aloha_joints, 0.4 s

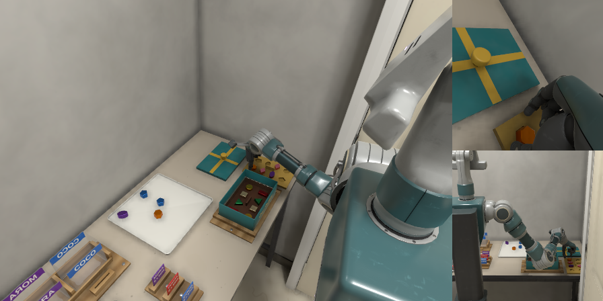R joints -3 35 25 86 8 -69 42, 412 -593 839, -1 0 -100, 45 -89 0, 24, tips 15 19 125, 15 73 126, 6 44 66, -10 40 60, -22 40 55. Torso joints 786. Base. Camera 170 287 1628, 29 -72 -63, -92 -40 4
[-0.056, 0.603, 0.443, 1.498, 0.138, -1.210, 0.741, 0.25, 0.015, 0.019, 0.125, 0.015, 0.073, 0.126, 0.006, 0.044, 0.066, -0.010, 0.040, 0.060, -0.022, 0.040, 0.055, 0.786, 0.000, 0.000, 0.000]

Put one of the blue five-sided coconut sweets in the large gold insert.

[0.135, 0.603, 0.250, 1.420, 0.182, -1.167, 0.606, 0.28, 0.015, 0.018, 0.125, 0.015, 0.076, 0.126, 0.006, 0.044, 0.073, -0.010, 0.039, 0.064, -0.021, 0.040, 0.058, 0.786, 0.000, 0.000, 0.000]
